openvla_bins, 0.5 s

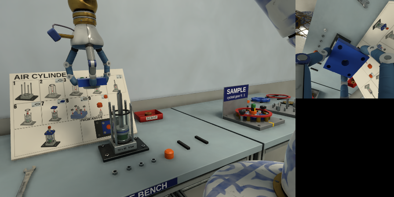R -165 -53 481, 4 98 20, -43 -16 89, 75, tips 0 -41 146, 42 23 146, -43 23 146. Base. Camera 1126, -4 -98 -20

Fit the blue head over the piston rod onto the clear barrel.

176 124 153 128 128 128 108 128 128 128 128 129 128 129 129 128 128 128 128
